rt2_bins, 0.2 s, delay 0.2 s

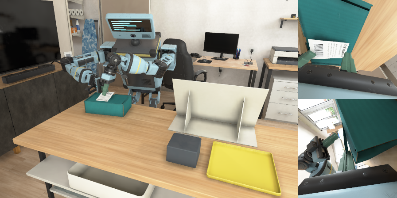R 545 -75 898, 67 74 -10, -13 -1 -99, 0. L 651 -39 926, 18 -26 -95, 98 7 17, 0. Base. Camera 1702 479 1350, -90 -22 -37, -23 97 1

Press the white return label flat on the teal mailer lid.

0 128 128 128 128 128 128 255 128 127 118 128 128 128 255 128 128 128
